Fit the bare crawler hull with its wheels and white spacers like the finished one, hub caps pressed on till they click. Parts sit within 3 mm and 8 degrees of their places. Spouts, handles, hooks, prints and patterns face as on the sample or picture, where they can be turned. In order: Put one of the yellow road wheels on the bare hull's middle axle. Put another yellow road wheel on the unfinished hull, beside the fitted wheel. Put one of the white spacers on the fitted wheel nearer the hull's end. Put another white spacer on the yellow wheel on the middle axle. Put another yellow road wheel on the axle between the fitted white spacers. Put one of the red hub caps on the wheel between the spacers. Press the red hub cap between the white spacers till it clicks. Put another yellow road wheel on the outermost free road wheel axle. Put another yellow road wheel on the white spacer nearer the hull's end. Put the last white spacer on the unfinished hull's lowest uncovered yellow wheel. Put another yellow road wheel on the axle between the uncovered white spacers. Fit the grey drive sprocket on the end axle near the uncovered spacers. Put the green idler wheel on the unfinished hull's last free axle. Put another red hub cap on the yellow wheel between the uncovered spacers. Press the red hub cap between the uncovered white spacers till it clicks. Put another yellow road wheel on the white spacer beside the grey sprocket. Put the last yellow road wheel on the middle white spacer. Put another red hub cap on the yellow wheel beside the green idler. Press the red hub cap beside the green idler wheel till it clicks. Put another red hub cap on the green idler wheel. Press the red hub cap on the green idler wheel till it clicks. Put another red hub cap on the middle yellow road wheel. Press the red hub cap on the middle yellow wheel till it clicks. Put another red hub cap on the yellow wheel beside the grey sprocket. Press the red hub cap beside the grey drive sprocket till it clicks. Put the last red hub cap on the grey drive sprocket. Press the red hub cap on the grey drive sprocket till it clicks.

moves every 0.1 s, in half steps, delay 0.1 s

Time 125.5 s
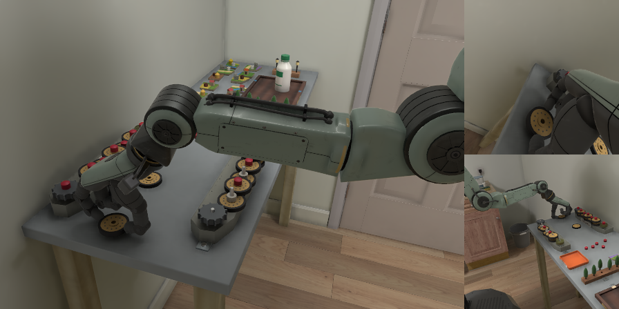C530 R454613379500600500409500542029t521523630i522589631m508553580r487550571e568553356

R568450515500512500500
R580448518500514500500m500501498r500501498
R585452522499516498500
R587460521500516497500
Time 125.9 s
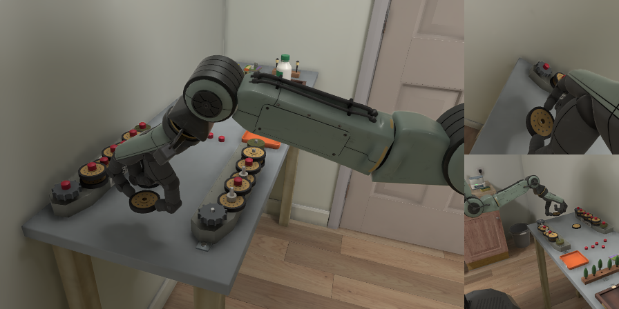C530 R472600383499600500415499552030t521523630i522589631m508554576r487551568e584558354

R586474519500514497500
R585486522500514497500
R585494522499516498500
R584500520499516498500
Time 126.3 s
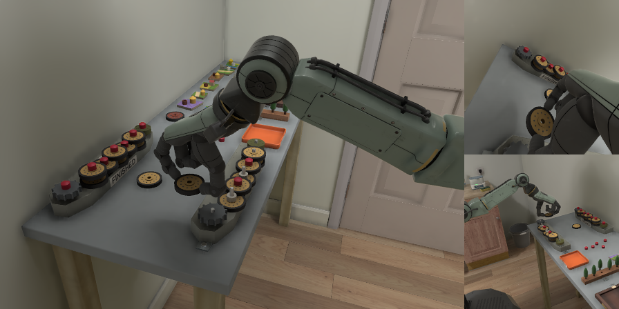C530 R488596387499600500420499560030t521523630i522589631m508554576r487551568e595560352

R573506516502512499500
R557508513502510499500
R536510508500508497500
R518510504
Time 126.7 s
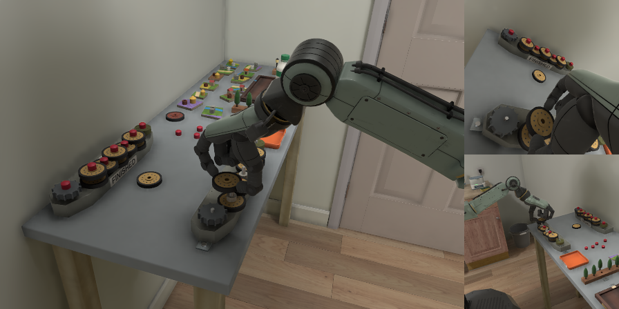C530 R504598390500600500426500568030t521523630i522589631m508554576r487551568e609560349

R507506502
hold
hold
R500500503
R500504503
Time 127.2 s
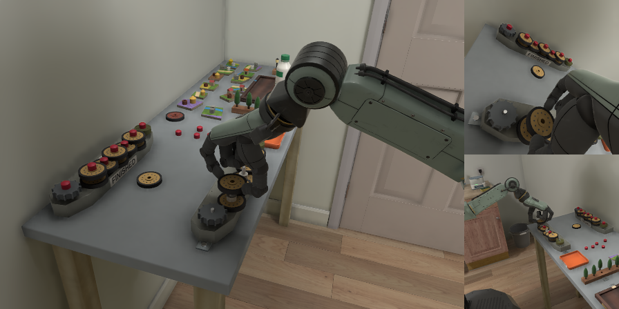C530 R505599391500600500427500568030t521523630i522589631m508554576r487551568e610560348

R501508502
R500512500
R500514500
R500514500
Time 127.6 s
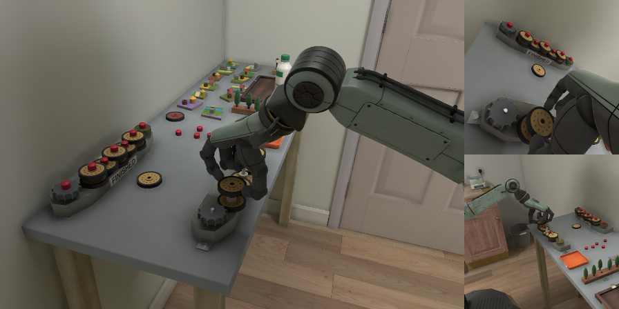C530 R505601391501600500427500568030t521523630i522589631m508554576r487551568e610560348

R500512500
R500510500t500504499i500497499r500501499
R500508500t500501500i500499500r500501500
R500506500t500500501i500501500r500499500
